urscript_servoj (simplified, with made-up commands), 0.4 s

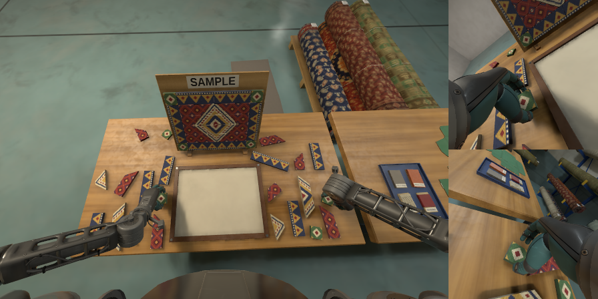R joints 15 85 -62 120 45 -89 163, 253 -498 838, 0 0 -100, -42 -91 0, 55, tips 15 11 124, 24 82 125, 6 82 125, -10 40 66. L joints 18 84 -86 140 -16 -61 104, 257 290 842, 0 0 -100, -99 -11 0, 45, tips 15 -16 124, 24 -76 125, 6 -76 125, -10 -41 59. Torso joints 430. Base. Head 0 69. Camera 216 0 1568, 36 0 -93, 0 -100 0
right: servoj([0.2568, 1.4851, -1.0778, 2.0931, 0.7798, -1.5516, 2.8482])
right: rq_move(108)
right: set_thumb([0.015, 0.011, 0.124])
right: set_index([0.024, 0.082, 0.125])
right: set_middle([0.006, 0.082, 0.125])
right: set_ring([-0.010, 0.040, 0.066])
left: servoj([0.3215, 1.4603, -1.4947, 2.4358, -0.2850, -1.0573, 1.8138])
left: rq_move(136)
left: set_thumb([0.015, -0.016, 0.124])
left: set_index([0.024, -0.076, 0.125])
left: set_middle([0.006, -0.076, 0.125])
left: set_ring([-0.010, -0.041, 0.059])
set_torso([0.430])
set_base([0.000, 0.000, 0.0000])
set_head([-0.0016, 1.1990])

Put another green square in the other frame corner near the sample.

right: rq_move(106)
right: set_middle([0.006, 0.083, 0.125])
left: servoj([0.3620, 1.5045, -1.4588, 2.4741, -0.2008, -0.9640, 1.6649])
left: rq_move(176)
left: set_thumb([0.016, -0.031, 0.121])
left: set_index([0.023, -0.068, 0.124])
left: set_middle([0.006, -0.069, 0.123])
left: set_ring([-0.010, -0.042, 0.056])
set_base([0.000, 0.000, -0.0002])
